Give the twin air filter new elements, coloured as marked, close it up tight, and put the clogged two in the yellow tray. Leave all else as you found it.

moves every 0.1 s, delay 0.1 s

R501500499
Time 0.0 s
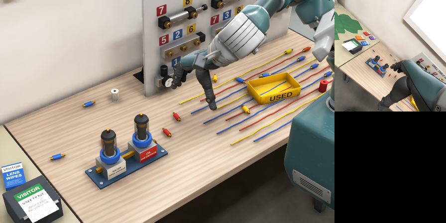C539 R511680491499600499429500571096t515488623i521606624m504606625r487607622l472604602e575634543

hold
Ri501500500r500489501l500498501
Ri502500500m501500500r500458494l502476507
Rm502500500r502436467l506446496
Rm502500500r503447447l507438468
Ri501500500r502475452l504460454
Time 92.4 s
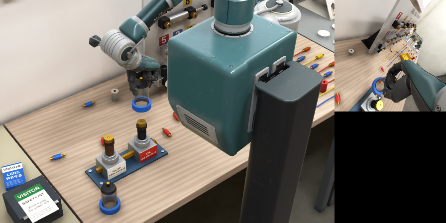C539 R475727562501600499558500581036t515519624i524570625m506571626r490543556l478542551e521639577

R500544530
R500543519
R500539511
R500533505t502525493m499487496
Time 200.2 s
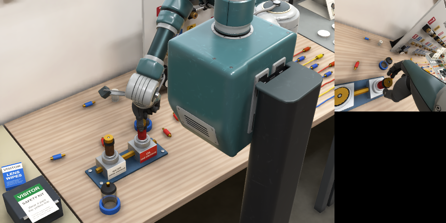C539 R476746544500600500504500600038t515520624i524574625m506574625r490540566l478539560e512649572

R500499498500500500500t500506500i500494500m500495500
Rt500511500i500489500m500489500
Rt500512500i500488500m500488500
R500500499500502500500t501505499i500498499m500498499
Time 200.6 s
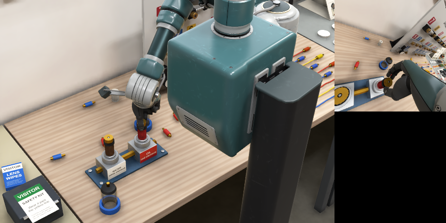C539 R476746544500600500504500600024t515527625i524566626m506567625r490540566l478539560e512649572

R500500499500512500500t502517495i499493498m499494497r500500498l501501498
R499500499500524500500t504531487i498486495m499488494r500500497
R499500499501540500500t505539480i497480492m499482491l501501497
R499500500501551500500t505539480r500500497l501500497
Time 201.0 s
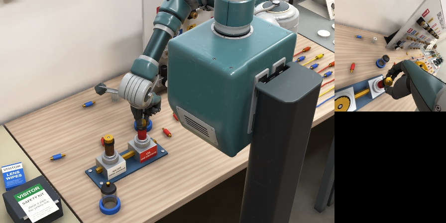C539 R476746544500600500526501596017t514531624i524563625m506563624r490540564l479540558e511651572

R499499501501557500500t506539480i496479492m499481492r500500497
R499499501500559500500l500500498
R500499502500560500500t506533485i497483494m500485494r500500497l500500498
R500500502500559500500t505530487i497484494m502487494l500500498
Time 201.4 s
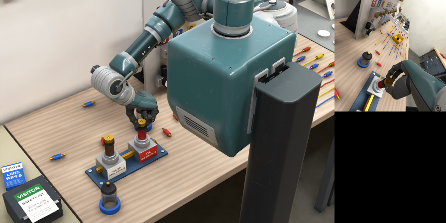C539 R475746544500600500587500548015t514532623i524563625m503561624r490540561l479540555e512660570

R500500501501559500500t505528489m503489495r500501497l500501498
R500500501501559500500t505526490i498486495l500501498
R500500501501559500500t504525490i498487495m501489495r500501498l500501498e527507510
R500500501500559500500t504522492i499489496m500491496r500501498
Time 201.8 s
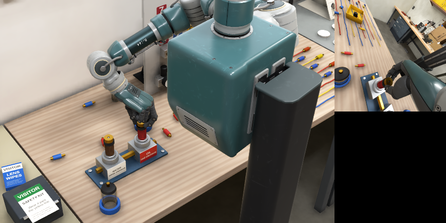C539 R475746544500600500595500469016t514531624i524563625m506563624r490541558l478541553e519666572

R501500501500559500500i498488496m500490496l500501499
R501500500500560500500t504525490i498486495m500487495r500501499l500501499
R502500500501560500500t505528488i497484494m499486494r500502499
R502500500501559500500t505530488m499485494
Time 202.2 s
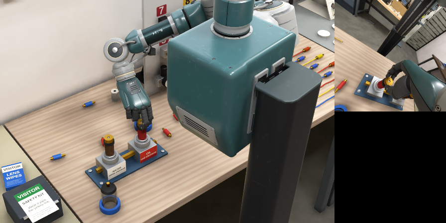C539 R475746545500600500541499409017t514532624i524563625m507563624r490542556l478542551e533669577

R502501499501559500500i497484494
R501500499501558500500t505530487i497483494
R501500499500548501500
R501500498500535501500
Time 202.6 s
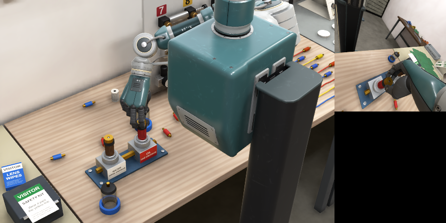C539 R476746545501600500463500407016t514532624i524563625m506563624r490543556l478542551e554669579

R501500498500520500500t505529488i497484494
hold
hold
Rt504528489i497485495m500487495
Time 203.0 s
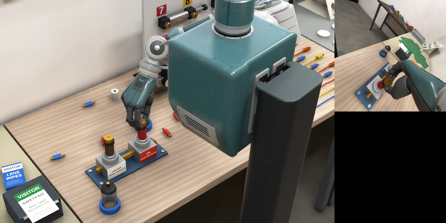C539 R476746545500600499442500419016t515531624i524563625m506563624r490543556l478542551e562668579

Rt503521492i498489496m500490496
Rt501507498i499496499m500497499
Rt500499500i500501500m500501500
Rt500499500i500501500
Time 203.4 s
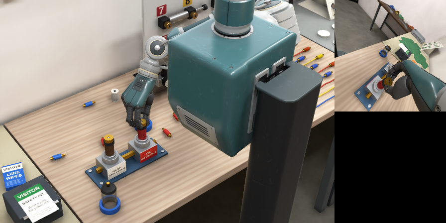C539 R476746545500600500442500419018t515530624i524564625m506563624r490543556l478542551e562668579

R501500499500498500500t500499500i500502500m500502500
R500500499500489500500t500498500i500502500m500502500e491499501
R500500499500477500500t500494500i500505500m500506500r500499501l500499501
R499500499501462500500t501491500i500510500m501511501r500499502l500500503
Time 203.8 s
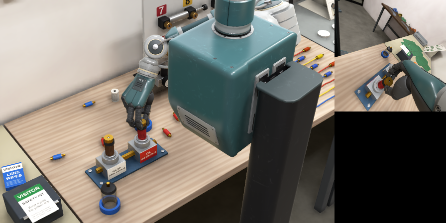C539 R476746545500600499450499413022t514528624i524566625m505565624r490543556l478542551e561668579

R499500499501450500500i500507500m501512501r500498506l501498505
R498500499500444500500i500503500m501510501r500499504l501499503
R498499499500443500500m500500501r500498507l501498505
R499499499500444500500m500497500
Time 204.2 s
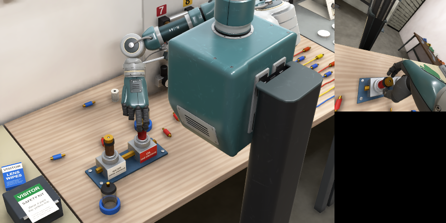C539 R476746545500600500518500402040t515520624i524574625m506578625r490541561l478540555e545669579

R500499499500444499500m500496500r500499504l500499504
R500499499501443499500
R499499499501443500500r500500501
R499499499501443500500e467489490
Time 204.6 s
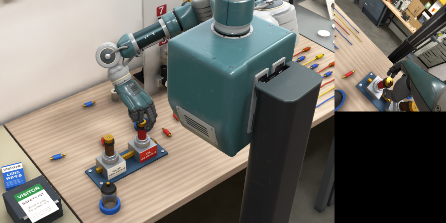C539 R476746545500600500583500444039t515520624i524573625m506574625r490540565l478539559e527668575

R499499498500443500500
R500500498500444500500
R500500498500444500500
R500499498501444500500
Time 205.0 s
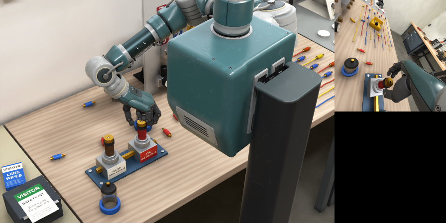C539 R476746545500600499598500520038t515520624i524573625m506574625r490540566l478539560e515664571

R500499497500444500500
R501500497500444500500e492479500
R501500498500446500500
R501499498500455500500
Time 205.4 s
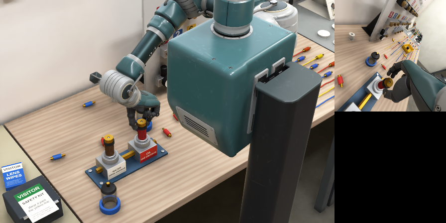C539 R476746544500600500553500585038t515520624i524573625m506574625r490540566l478539560e511657571

R501499498500467500500
R500500498500482500500
hold
R499499499
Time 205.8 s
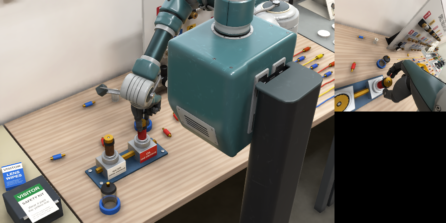C539 R476746544500600500515500599038t515520624i524573625m506574625r490540566l478539560e512651572

hold
hold
hold
Rt500505500i499494500m500495500
Rt500510500i499489500m500489500
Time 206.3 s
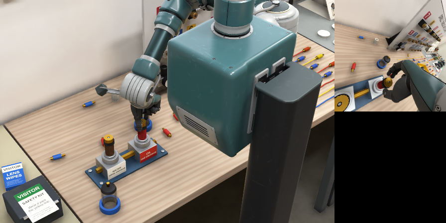C539 R476746544500600500516500599038t515520624i524573625m506574625r490540566l478539560e512651572

Rt500511500i500488500m500488500
R500500499500502500500t500510500i500494500m500495500
R500500498500511500500t500498500m500495500
R500500498501523500500t501514496i499492497m499493497r500500499l501500499
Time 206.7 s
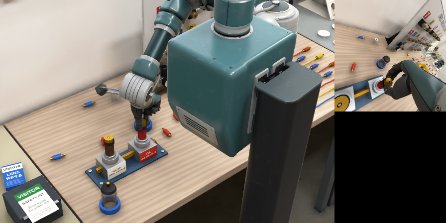C539 R476746544500600500518500598020t515528625i524563626m506564626r490540566l478539560e512651572

R499500499501538500500t503528489i498485495m499486494r500500497l501500497
R499500499500549500500t504535485i497482493m499484491
R499500499500555500500t505535484m499483491r500500497
R500500500500556500500t506533486m499481491r500500497l501501497
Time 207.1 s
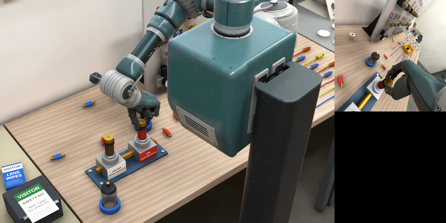C539 R476746544500600500568500573017t513530624i524561625m506564626r490540563l479539557e511657571

R500500500500556500500t507532487
R500500500500556500500t507531487i497484494r500500497
R500500500501556501500t507527490i498486495m501484493r500500497l500500498
R499500500501556501500t506522492i498488496m501486494l500500498
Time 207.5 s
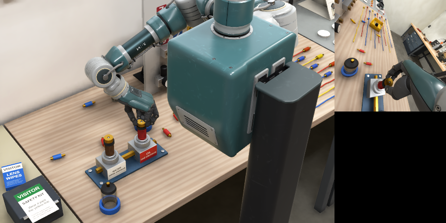C539 R476746545501600500600499502017t513530624i523561625m504563626r491540560l479540554e515665571

R499500500501556501500r499501497l500500498e527507510
R499501500501557501500t506522493l500501498
R500500500501557501500
R500501500501556501500
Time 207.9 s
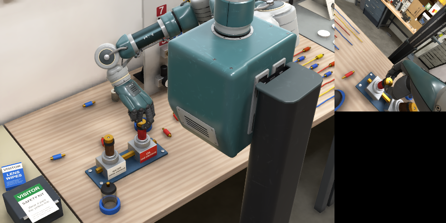C539 R476746545501600500571499429017t515530624i524562625m505564626r490540557l479540552e526668574

R500501500501556501500r500502499l500501499
R500501500501556501500
R501501500501557501500
R501501500501555501500
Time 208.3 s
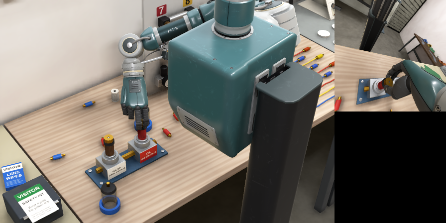C539 R476746545501600499499499400017t515530624i524562626m505563626r490542556l478541551e544670578

R501501500501545501500e540492502
R501500499501533501500
R501500499501518501500
hold
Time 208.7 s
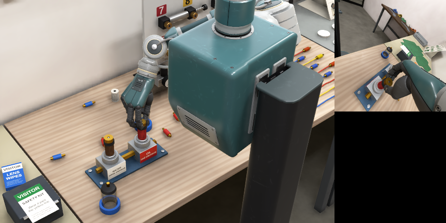C539 R476746545500600498444499417017t516530624i524562626m505563626r490542556l478542551e560668579

R501500499502501500500
hold
Rt503521492r500501500
Rt502516495i498490497m500489496
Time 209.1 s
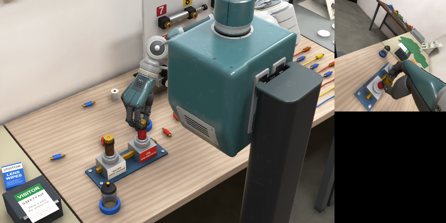C539 R476746545500600499441499419017t516530624i524562626m505563626r490543556l478542551e562667579

Rt501506499i499496499m500496499r499500500
R501501499501498500500t500499500i500501500m500501500r500499500
Rt500499500i500501500m500501500
R501501499501497500500t500498500i500501500m500502500
R500501499501489500500t500497500i500502500m500503500
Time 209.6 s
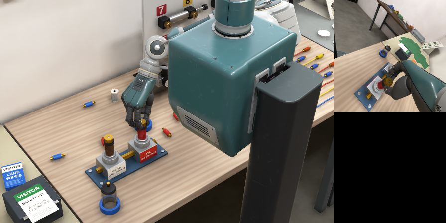C539 R476746545500600499442499419021t515529624i524565626m505565626r490542556l478541551e562668579

R500501499501477500500t500494500i500506500m500506500r500500501l500499501
R500501499501462500500t500492500i499510499m500510499r500499502l500499503
R499500498500451500500i499510499m501510499r500499506l500499503
R498499498500445500500m501504500r500499504l501499506
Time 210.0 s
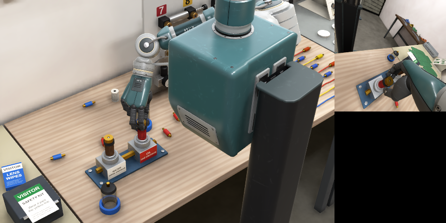C539 R476746545500600500476500403035t515522624i524572626m505573625r490541557l478540552e555669579

R499499498500444500500i500501500m501500500l500500504
R500499498500444500500i500498500m500498500r500500502l500500502
R500499499500444500500l500500502
R499500499500444500500m500499500r500500502
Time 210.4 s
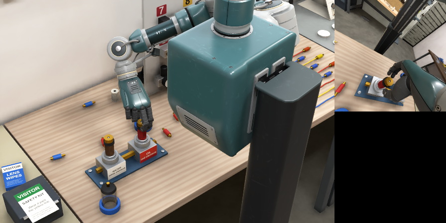C539 R476746545500600499551500414039t515520624i523575625m506574625r490541562l478540557e536670577

R499500499501444500500r500500502
R499499498501444500500r500500502l501500501e466489490
R500499498501445500500r500500502
R500499498500445500500r500500502l500500501
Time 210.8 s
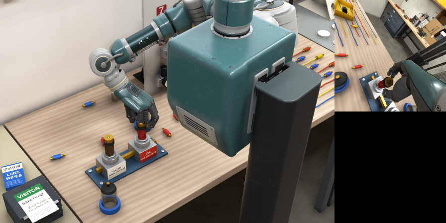C539 R475746545500600500597500476039t515520624i523574625m506574625r490541564l479540558e521667573

R501500498500445500500l500499501
R501500498500445500500
R500499497501447500500
R500499497500456500500
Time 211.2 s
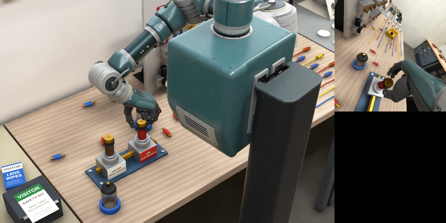C539 R476746545500600500586501551039t515520624i523574625m506574625r490541566l479539560e513662571

R500499497500468499500
R501500498500483500500
R500500498500494500500
hold
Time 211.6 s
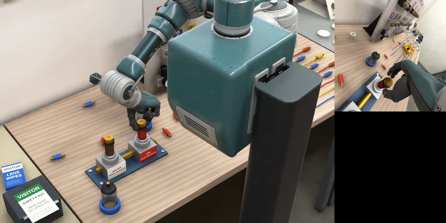C539 R476746544500600500559500580039t515520624i523574625m506574625r490541566l479539560e512658571

hold
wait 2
Rt500505500i500495500m500495500
Rt500511500i500490500m500489500
Rt500512500i500489500m500488500
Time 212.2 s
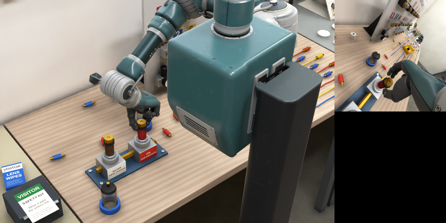C539 R476746544500600500560500580037t515520624i523573625m506573625r490541566l479539560e512658571

R500500499501502500500t500505500i500495500m500496500
R500500499501511500500t500507498i500497499m500497498r500500499l500500499
R500500499500524500500t500506498i500500499m500498498r500500498l500501498
R500500500500540500500t501509498i500496499m500495498
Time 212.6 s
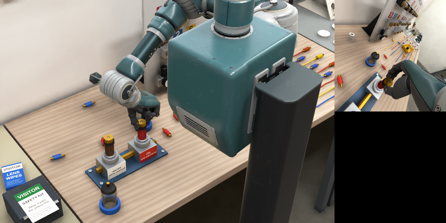C539 R476746544500600500564500577021t515529625i523564625m506565625r490541566l479539560e511658570

R500500501500551500500t501509498m500494498r500500498l501501498e506513500
R500500501501557500500t502510497i499495499m499493498
R500500500501559500500t502512497r500500498
R500500500500559500500t503512497i499496499m499492498l500500499
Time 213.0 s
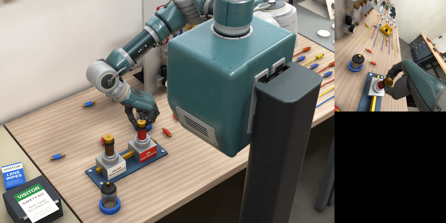C539 R475746545500600500598500522019t514530624i524563625m507565625r490541563l479540557e514663571

R500500500500559501500t503513496i499495498l500500499
R500501500501559501500t503514496i499494498m500491497l500500499
R500501499501559500500t503515495i499493498m500490496r500501499
R500501499501559500500
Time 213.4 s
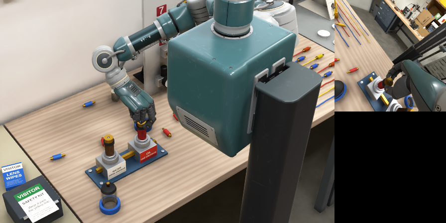C539 R476746545500600500582500442018t515531624i523563625m506565625r490541562l479540556e525668574

R500501499501560501500t503517495i499492498m500489496l500500499
R501501499501560501500t503518495i499491498m500488496r499500499
R501501499501558501500t502519494
R501501499501553501500t503520493i499490497m499487495e548495504
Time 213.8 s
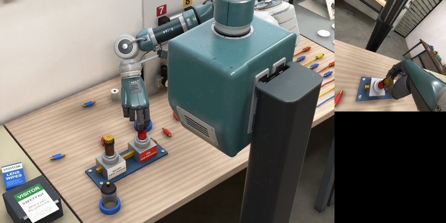C539 R476746545501600500512500401018t515531624i523563625m506565625r490541561l479540555e544671578

R500501499501547501500t504521492m499486494r500500499l500500499
R499501499501534501500t506522492m499485494
R499501499501522501500t509523491i498490496m499484493r500501499
R498501499501511501500t510524491m499483493r500501499l501501499
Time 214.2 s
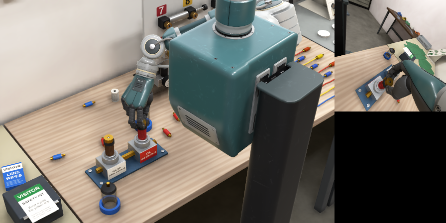C539 R477746545501600499450500413017t510531623i524561625m506566626r490541560l478540554e560669579

R498501500t511526490r500501498
Rt511527490i497491497m499483493l500501499
Rt512528489i497490497m499482493l500500499
Rt509522492i498492497m499486494
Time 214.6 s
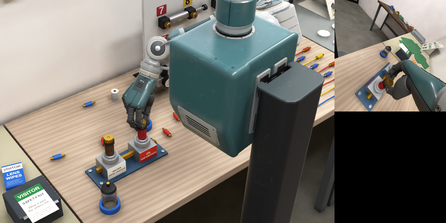C539 R477746545500600499442499418017t511531624i524560624m507565625r490542558l479541553e562668579

Rt503508498i500497499m500495498
R498501500501500500500t500499500i501500500m500501500r500500501l500500501
Rt500499500i500501500
Rt501498500i499502500m500502500
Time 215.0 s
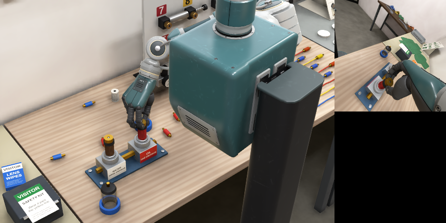C539 R476746545500600499442499418019t510530624i525561625m507566625r490542558l478541553e562668579

Rt501498500i499503500m500503500
R499499500t501493500i500506500m500506500r500500501l501500501
R499494499t504486500i500514500m499512500r500500502l500500502
R498487498t504482501i499522500m499514500r500500503
R494476493501495500500t503488501i498516500m500509500r500500503
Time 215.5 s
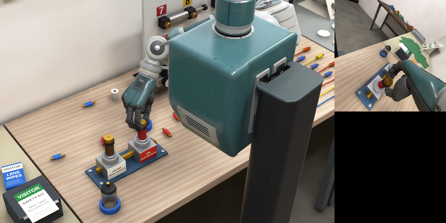C539 R476745545500600499442500419032t511523624i525568625m507573625r490542560l478541554e562668579

R488468488500490500500i499507500m500504500l500500502
R476468479500483500500i500499500r500500502
R467475473500478500500r500500502l501498504
R464483471500476500500t501501500
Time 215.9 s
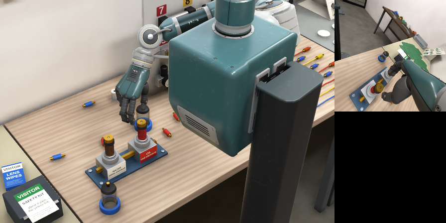C539 R471734541500600500453500412056t514511625i524583625m506582625r490542563l478541557e556665580

R466490473500478500500r500499501
R472498476500483500500r500499501
R478505480500487500500
R486512487500492500500r500499501
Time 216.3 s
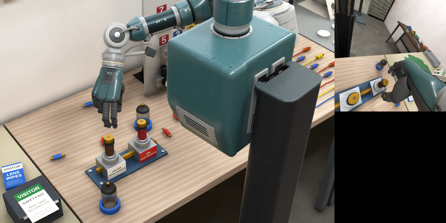C539 R457730530500600500482500402055t515512625i524582625m506582625r490541565l479539560e534666578

R493515493500495500500
R498513497
R500508499501499501500
R501504499
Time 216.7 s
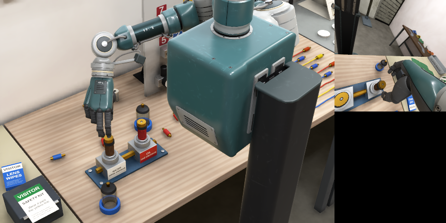C539 R453735527501600499490499400055t515512625i524582625m506582625r490540566l479539560e527670574

hold
hold
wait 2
R500506498t500505500i500494501m500494500
R499513498t500511500i500489501m500489500
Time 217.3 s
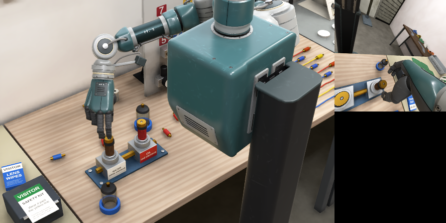C539 R453736527500600500491500400055t515512625i524582625m506582625r490540566l479539560e528670574

R499519498t500512500i500488500m500488500
R499520498t500511500i500487500m500488500
R500517498t500511500i500487500m500488500
R500512498t500510500i500494500m500495500
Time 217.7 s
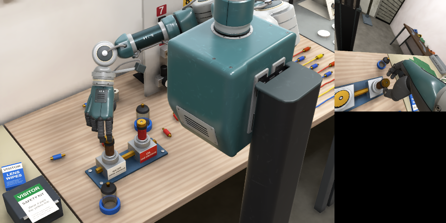C539 R453743527500600500491500400031t515523625i524569625m506569625r490540566l479539560e527673573

Rt500504500i499494500m500495500
R501503499t500505498i499495499m500497499
R501502499500501500500t502519493i498489496m500491496r500500498l500500498
Rt503530488i497484494m499486494r500500497l501500497
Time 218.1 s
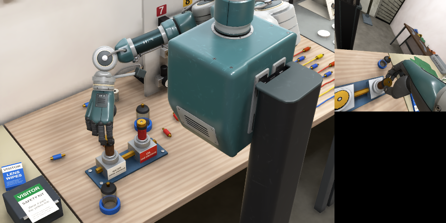C539 R453745527500600500491500400019t515528625i524562626m506563625r490540566l479539560e526675572

R500502500m499487494
Rt503530487m499487494r500500497l501501497
Rt504530488i498484494r500500497
R500502499500499500500t504529488l500500498
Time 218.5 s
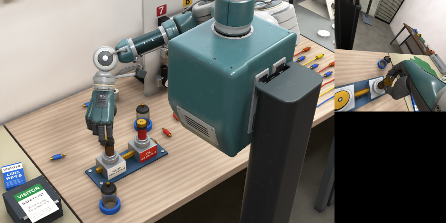C539 R453745527500600500490500401016t515530624i524562626m505562625r490540562l479539556e527675572

R500501499500494499500t503528489m500487495r500500497l500500498
R500501499500487499500t503526490i497486495m500488495l500500498
R500502499501474500500t502524491m500489496r500501497l500501498
R501502499501461500500t501523491i497487495m500491496l500501498
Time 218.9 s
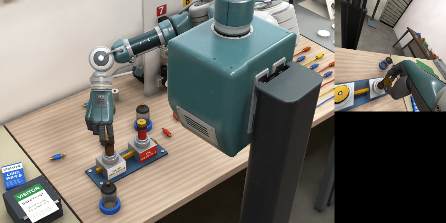C539 R453745527500600499502499400016t517530624i525562626m505561624r490540559l479540554e524675571

R501502500501450500500t499522492l500501498
R500501500500443500500t498522493i497487496m501492497r499501499
R500501500500440500500t500522492l500501499
R500501500501439499500t501524491m500490496r500501499
